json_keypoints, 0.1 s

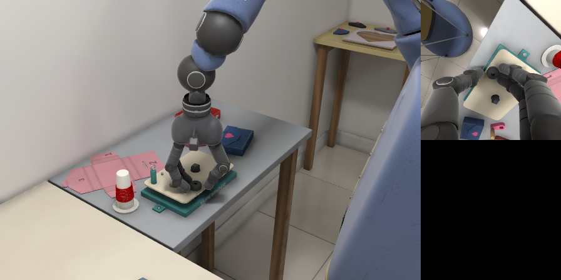R 495 133 62, 0 -1 -100, 88 47 0, 29, tips 0 -26 176, 15 25 178, -15 25 178. Camera -22 822 653, 50 -71 -49, -82 -58 1
{"arm": {"points": [495.0, 134.1, 182.2, 474.0, 121.7, 62.2, 516.8, 144.6, 62.2], "thumb": [0.0, -26.2, 176.3], "index": [15.2, 24.6, 178.0], "middle": [-15.2, 25.0, 178.2]}}

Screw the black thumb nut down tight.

{"arm": {"points": [495.1, 134.2, 182.1, 475.9, 122.8, 62.1, 515.0, 143.6, 62.1], "thumb": [0.0, -23.7, 176.3], "index": [15.2, 21.1, 178.0], "middle": [-15.2, 21.5, 178.2]}}
